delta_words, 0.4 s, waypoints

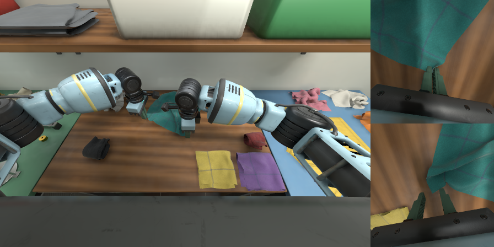R 11 458 286, 0 100 -1, 0 1 100, 34. L -204 478 389, 0 100 3, -15 3 -99, 4. Base. Head 0 54. Camera 1271, 0 81 58, 100 0 0

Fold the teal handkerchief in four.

R left 14 down 9 away 6 tipaway 3 ccw 6 L down 3 tipaway 0 open 2 E500500
